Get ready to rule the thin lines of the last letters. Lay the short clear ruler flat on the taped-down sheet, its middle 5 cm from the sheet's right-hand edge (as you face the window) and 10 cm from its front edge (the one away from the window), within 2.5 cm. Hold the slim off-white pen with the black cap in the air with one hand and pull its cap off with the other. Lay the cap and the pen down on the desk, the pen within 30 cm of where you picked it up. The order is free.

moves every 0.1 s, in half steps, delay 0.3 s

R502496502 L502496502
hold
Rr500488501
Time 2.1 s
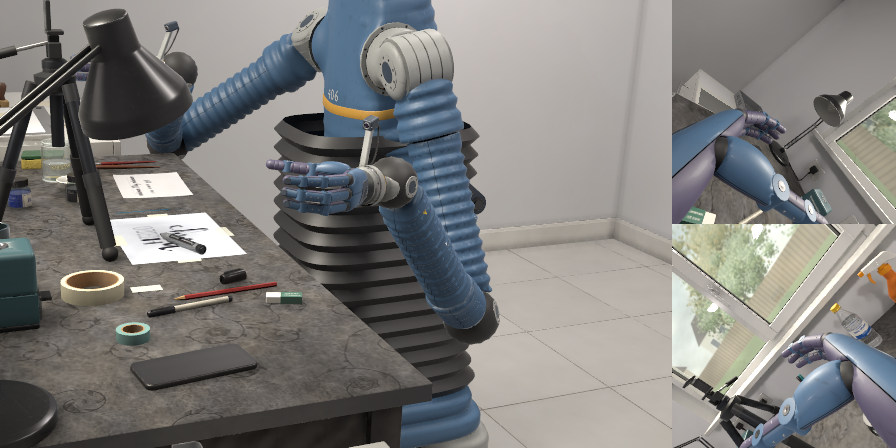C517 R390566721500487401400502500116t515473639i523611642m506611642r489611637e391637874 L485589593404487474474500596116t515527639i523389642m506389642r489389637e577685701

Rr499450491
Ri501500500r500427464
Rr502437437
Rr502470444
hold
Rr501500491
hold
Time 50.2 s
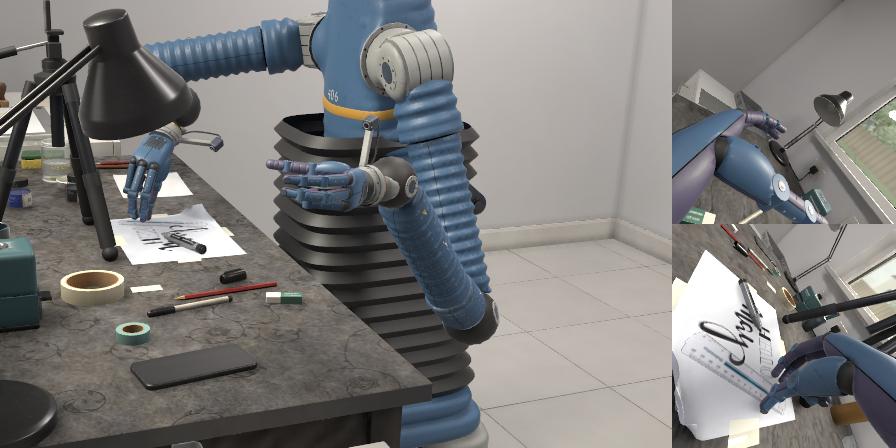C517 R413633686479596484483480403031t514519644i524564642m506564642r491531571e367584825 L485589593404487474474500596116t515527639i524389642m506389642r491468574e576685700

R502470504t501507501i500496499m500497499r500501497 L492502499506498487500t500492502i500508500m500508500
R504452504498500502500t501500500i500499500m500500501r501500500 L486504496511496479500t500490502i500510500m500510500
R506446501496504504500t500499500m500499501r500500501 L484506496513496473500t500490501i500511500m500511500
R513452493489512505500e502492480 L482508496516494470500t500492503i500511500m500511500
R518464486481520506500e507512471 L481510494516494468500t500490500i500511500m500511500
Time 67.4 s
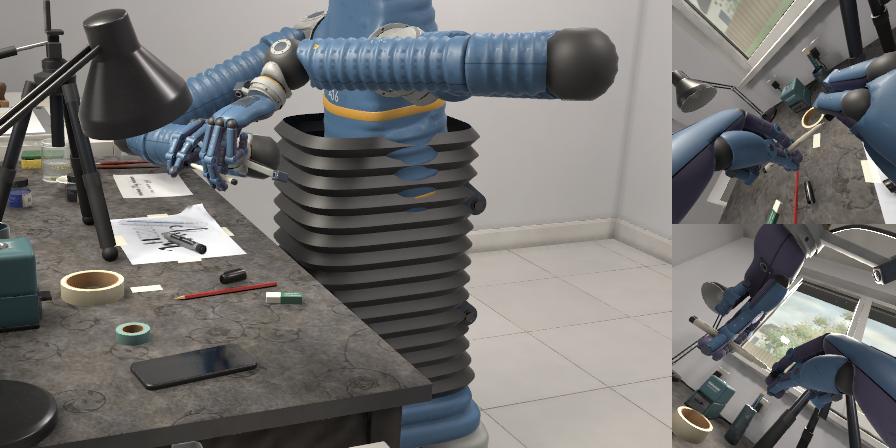C517 R437599639448536423477407473000t516542644i525549643m506540639r491536558e390611782 L458601625486597481557524578000t515456644i526453643m506453642r491464558e596544612

R481504540509502493500t499507498i497486494m499499499e482498530 L509510473504482500500t502487498i495511495m498508496
R480510554515500492500t499506499i497487495m500499500e477500544 L502518464506472499500t502488498
R478516566520500488500t499506499i496488495m500500501e474502553 L499522460508466499500t502489499i496510496m499507497
R479518576522500486500t499506499e471500557 L497522457508464499500t503490498m500506497r500500501
R480518580522500484500e473498561 L497520457508464499500
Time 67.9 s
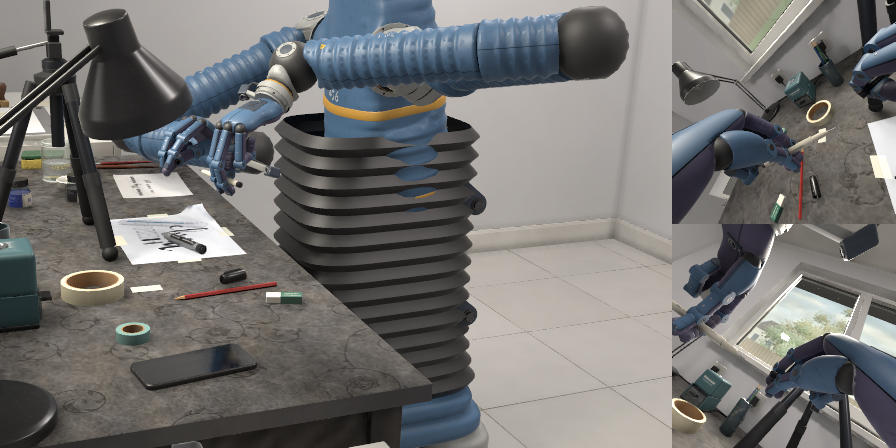C517 R433600645448539424474408470000t517539645i525549643m506540640r491536557e387610787 L462602621486597482553523582000t515459643i526452644m506454642r491464557e599537615

R480520582524500485500t499505499m500501500e474496563 L497520457508464499500t503490499m500505498
R480520582526500485500i497489495e474494563 L497520457508466499500t502490499i497510496m500506497
R480522582526500485500e476494564 L499524460508466499500
R478522582524502483500t499505499e478492564 L499522458508464501500
R478522580524502483500e480488564 L497520455506464501500
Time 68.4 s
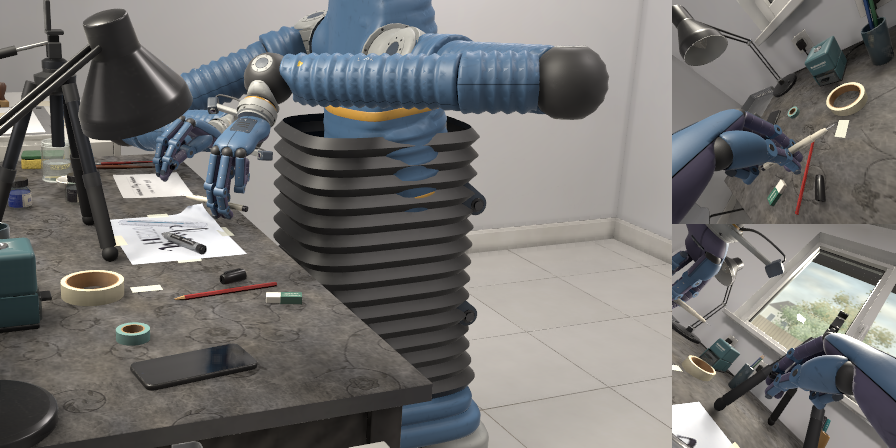C517 R427607664454559433464419454000t517537644i525549644m506541641r491536557e379610804 L461609609492599487524515596000t515461643i525452644m506455642r491464558e592553609

R481522578524500485500e483488562 L497522455506464499500
R481522578524500485500e483488562 L497522457508466499500
R478522580526500485500e484486565 L499522458508466499500
R478522580526500485500e486484567 L499520458508466499500
R478522580524500485500e488482569 L499520458508464499500
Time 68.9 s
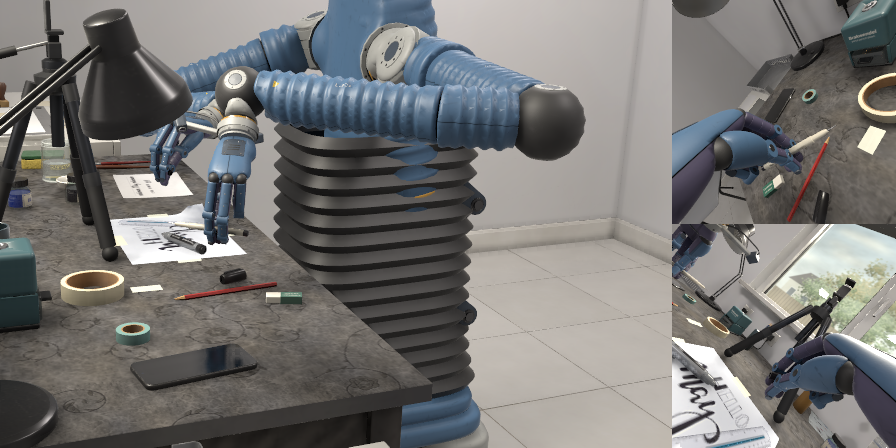C517 R423615686464578449453438438000t516536644i526548643m506542641r491536557e373607822 L460616598496600493493507599000t516462644i525453644m507455642r491464558e584568606

R481526576524502485500e490486565 L499522458508464499500
R482526566522502486500e493488558 L499522458508464499500
R486524553518500488500 L499522460506468499500
R489526539513500491500 L500526468504474498500e474528499
R495524524 L500528480502484500500e484510498
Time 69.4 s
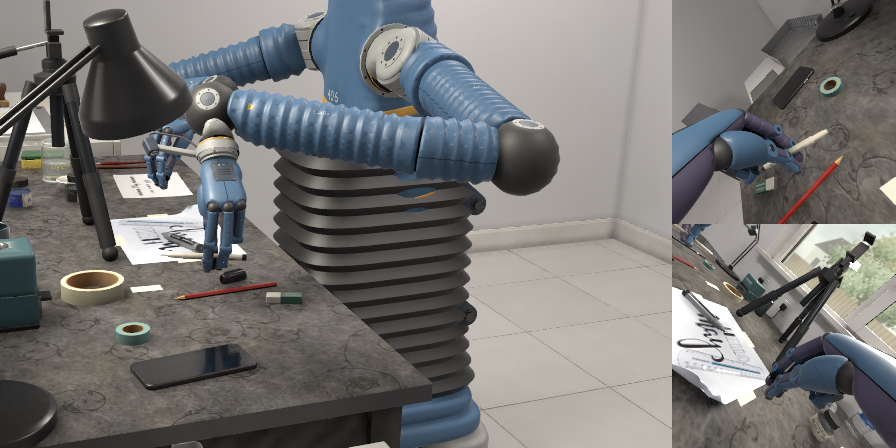C517 R418623708476592467445460427000t516536644i526548643m506542641r491536557e370603841 L460623586497600501461498592000t516462644i525453644m507455642r491464558e575581605

R499524510502500498500 L501526494t503490499i496510496
R502522504 L502526502
R500514502 L502520502500500500500
R500510502t501506499m500498499 L502512502
L500504502
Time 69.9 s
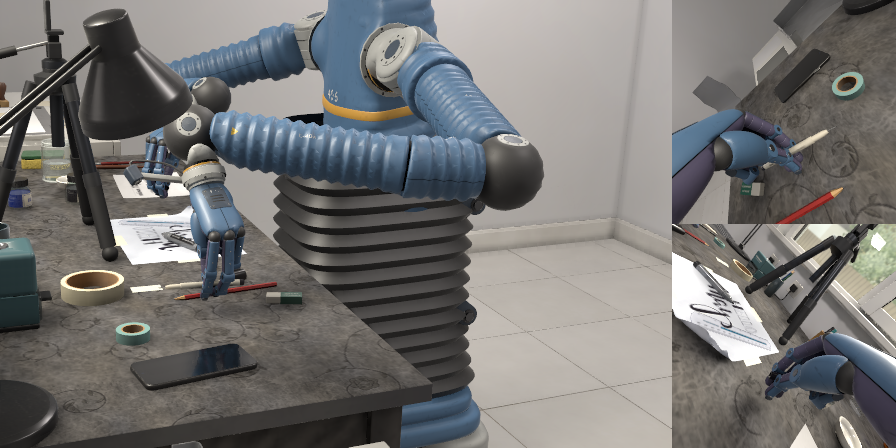C517 R416630717483596476443471423000t516536644i526548643m506542641r491536557e371604850 L459631579497600505444494583000t516462644i525453644m507455642r491464558e571586604

hold
hold
Rt500503500i498495498m500499500 Lt501495499i499505498m500502499
Rt500501500i500499500m500500501 Lt500499500i500501500m500501500
Rt500499500i500501500m500501500 Lt500501500i500499500m500499500
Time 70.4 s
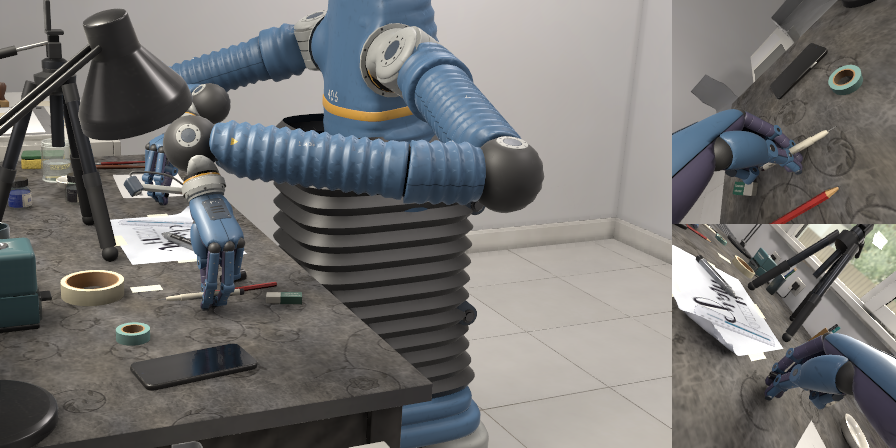C517 R416633717483596476443471423000t517535644i526548643m506542641r491536557e371606851 L459634579497600505444495583000t516462644i525453644m507456642r491464558e571587605

hold
Rt500499500i499500499m500502499 Li500498500m500498499
Rt500499500i499500499m500502500 L502498502t501500500i500498500
Rt500495501i499504499m500506500r500500501 Lt500504501i500494500m500495500r500500501
Rt499490501i500508499m500512501r500498506 Lt500510501i499489499m500491500r500502505
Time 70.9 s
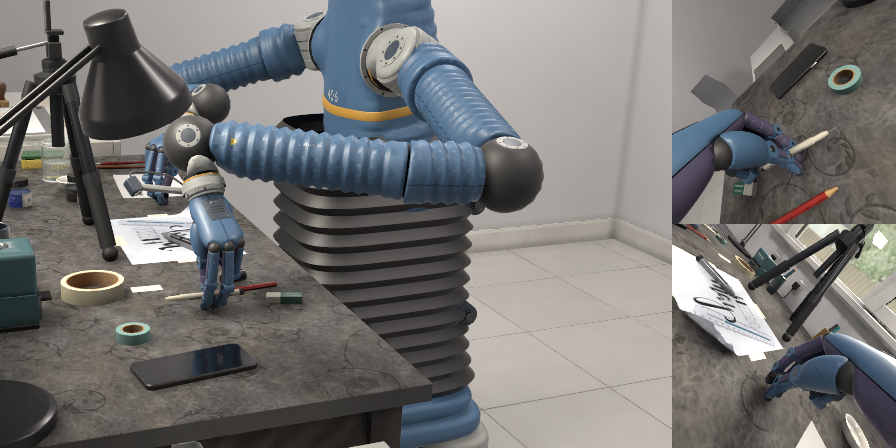C517 R416633717483596476443471423000t517534644i526551644m506542641r491536557e371606851 L459634579497600505444494583000t516465644i525452644m507455643r491464558e571587605

Rt498485500i498511498m500515501 Lt499515501i499485499m500488500r500502506
Rt498486499i499509499m500514501r500498507 Lt499518500i499483499m500488500r500502507
R502498502t499487499i499505500r500498507 Lt499516499i499488499m500493500r500502506
Rt499490500i500501501r500498506 Lt499511498i499493499r500502505
R502494502t499491499r500499504 L500490502t500499499i500500501r500502505
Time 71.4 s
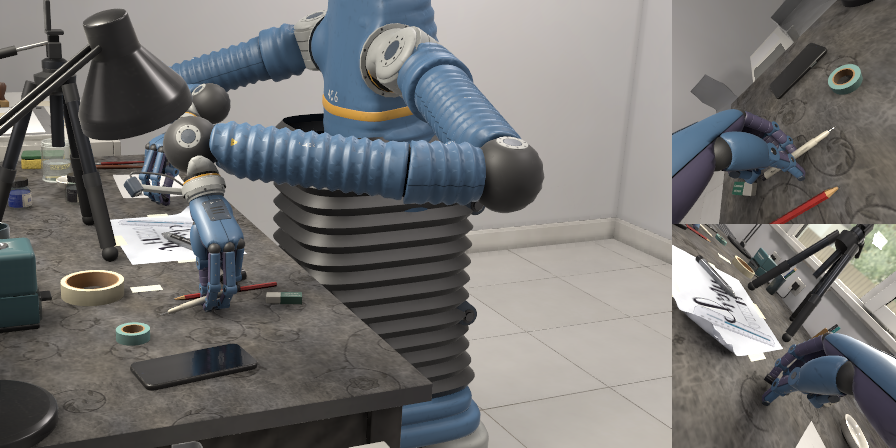C517 R416633717483596476443471423015t516526645i525559642m506554641r491534562e371606851 L459634579497600505444494583014t516473645i524442642m507445642r491465562e571587605

R502484502r500499502 L502478502t500496500r500501503
R502468502e493480489 L502462502t500495500i501506501
R505450505t500501500e489468487 L505448505t500496500e498482496
R513434508t501504500e488464480 L515434508i500505500e509456495
R528422515t501506500e489464473 L529422513t500496501i500501500m500502500r500500499e523432497
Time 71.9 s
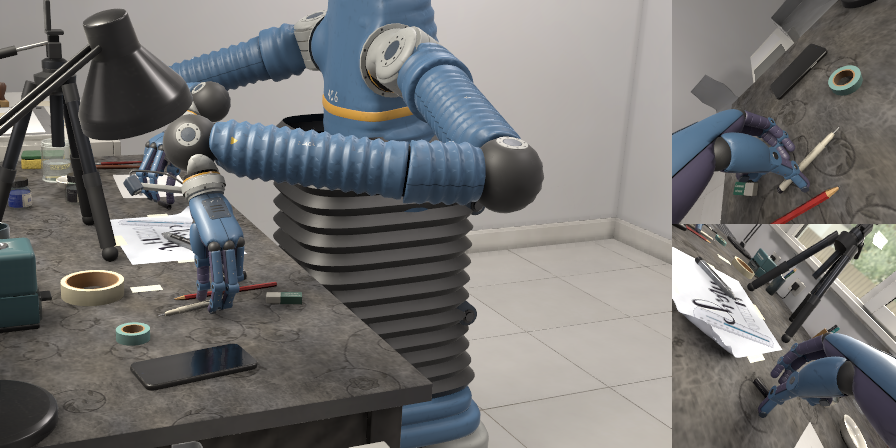C517 R416632717483596477443471423034t514514644i524563642m506563642r491532570e371605851 L459633579497600505444494583033t515483644i523432642m507438642r491468570e571587605

R532428516e491466471 L532428516t500499500i500501500m500499500r500501500e526436499
R525450513 L527446513m500499500r500501500e518458502
R517466510 L517464510i500501500r500500501e510474501
R515470508 L513470508e508478501
R515472508 L515470508e508478501
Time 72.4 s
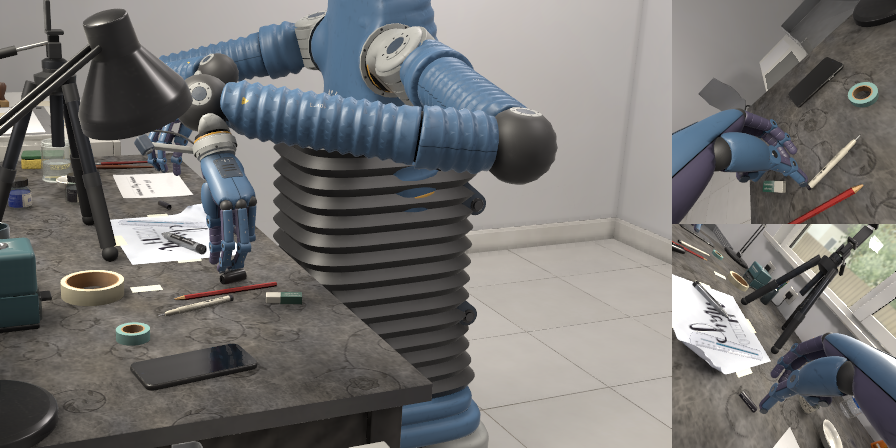C517 R421616719483596476443471423029t515519644i524563642m506563642r491531570e368596846 L464617581497600504444495583025t515478645i524437642m507439642r491469570e575574604

R515468508 L515466510e512472499
R515474510 L513472510e508480501
R509480507 L511476507e506486501
R507484505 L509480505e504488498
R507488505 L507486505e502492498
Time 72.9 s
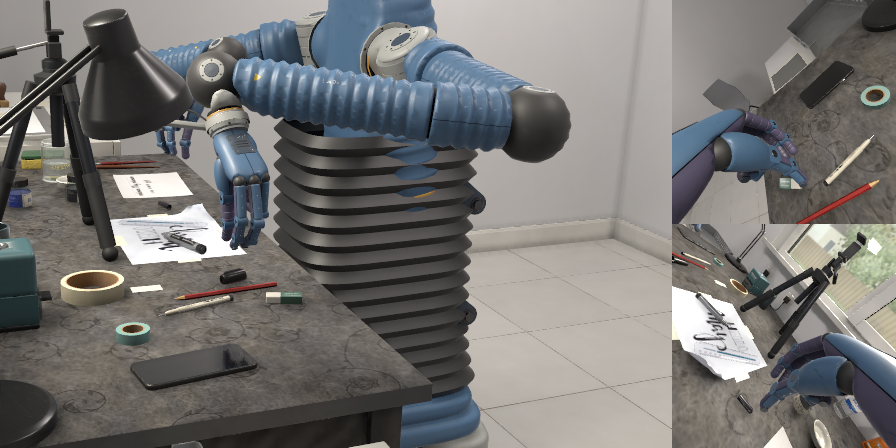C517 R425608720483596476443471423028t515520644i524563642m506563642r491531570e367591842 L468610583497600505444495583026t515479644i524438642m507438642r491469571e579566604

R507486505 L505482505e502494498
R507484505 L507484505e502492498
R505486505 L507486505e502494498
Le500498498
hold
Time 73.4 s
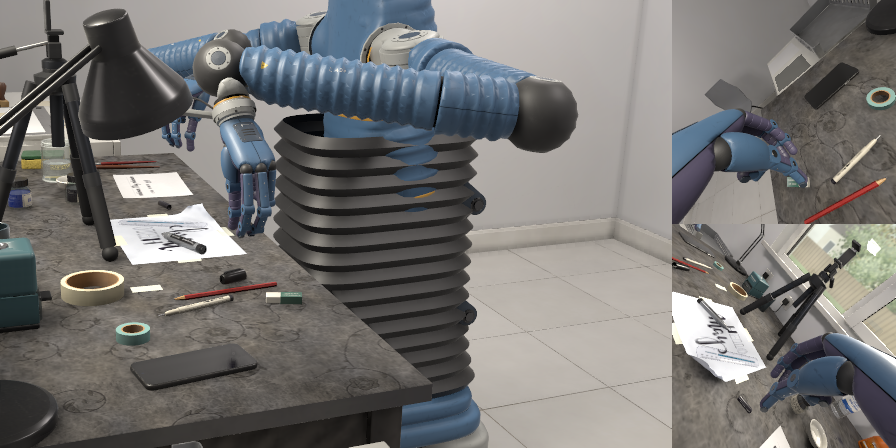C517 R427605721483596476443471423028t515520644i524563642m506563642r491531570e366589840 L470605584497600505444494583026t515479644i524438642m507438642r491469571e581563605

hold
L500496502
hold
hold
hold
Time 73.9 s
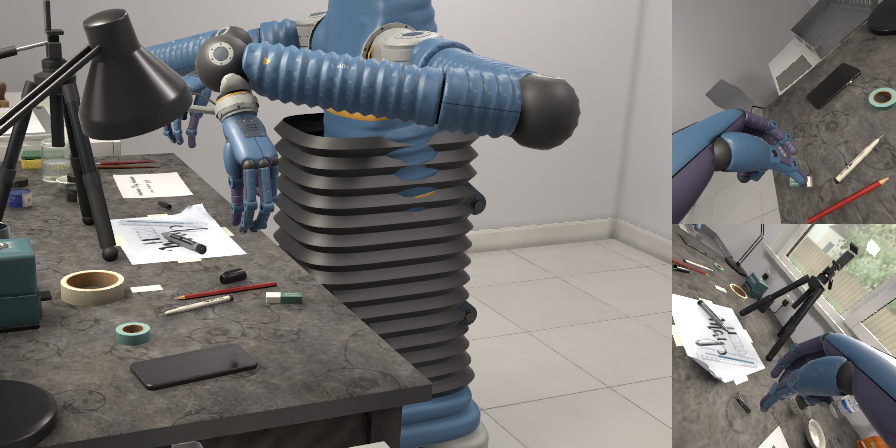C517 R427603722483596476443471423028t515520644i524563642m506563642r491531570e366588840 L471604584497600505444494583026t515479644i524438642m507438642r491469571e582562605

hold
hold
hold
hold
hold
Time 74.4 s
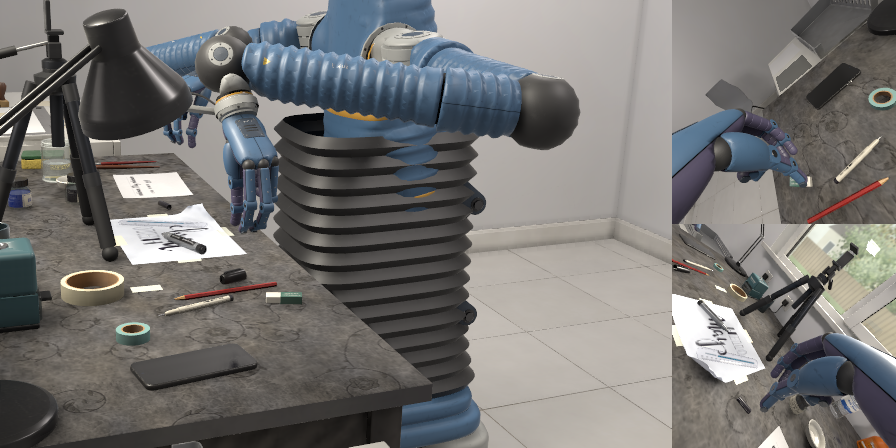C517 R427603722483596476443471423028t515520644i524563642m506563642r491531570e366588840 L471604584497600505444494583026t515479644i524438642m507438642r491469571e582562605

hold
hold
hold
hold
hold
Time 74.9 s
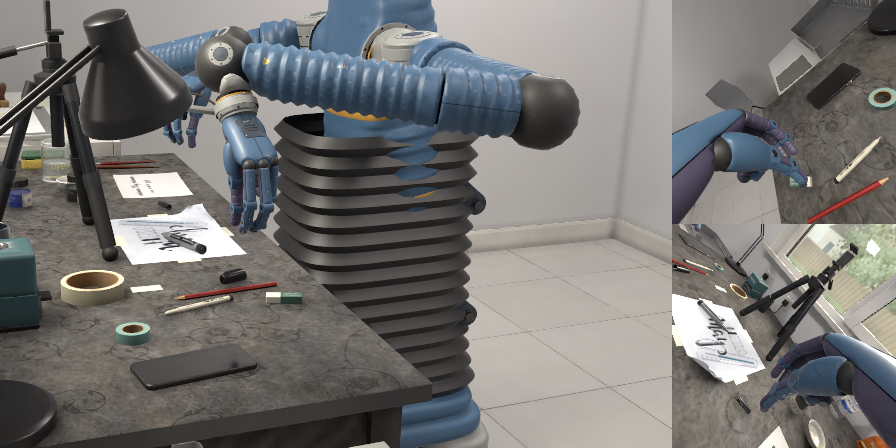C517 R427603722483596476443471423028t515520644i524563642m506563642r491531570e366588840 L471604584497600505444494583026t515479644i524438642m507438642r491469571e582562605

done
